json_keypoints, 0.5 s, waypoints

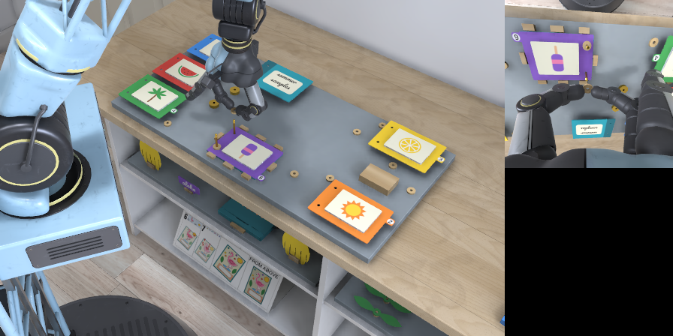R 457 243 89, -4 5 -100, -53 84 6, 10, tips 0 -19 158, 30 105 172, 0 14 160, -30 100 173. Camera 183 -741 973, 21 66 -72, 95 -31 0
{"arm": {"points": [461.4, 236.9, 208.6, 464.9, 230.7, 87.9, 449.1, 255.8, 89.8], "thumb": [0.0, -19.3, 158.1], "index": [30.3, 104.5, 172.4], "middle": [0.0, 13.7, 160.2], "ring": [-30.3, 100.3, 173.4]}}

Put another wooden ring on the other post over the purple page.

{"arm": {"points": [458.4, 234.4, 190.3, 459.3, 232.4, 70.0, 448.6, 249.3, 71.2], "thumb": [0.0, -16.2, 156.7], "index": [30.3, 110.7, 167.5], "middle": [0.0, 8.6, 157.5], "ring": [-30.3, 100.0, 173.3]}}
